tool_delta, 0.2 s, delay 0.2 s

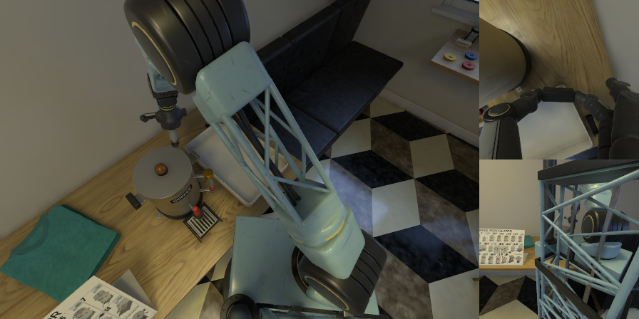R -288 738 553, -15 99 -1, -32 -4 95, 54, tips 0 -41 176, 30 94 176, 0 36 177, -30 96 176. Base. Camera 925, 0 86 51, 100 0 0

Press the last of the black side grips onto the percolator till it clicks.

R441445408506500466485t500520496i500501500m500471491r500500500 B500500500
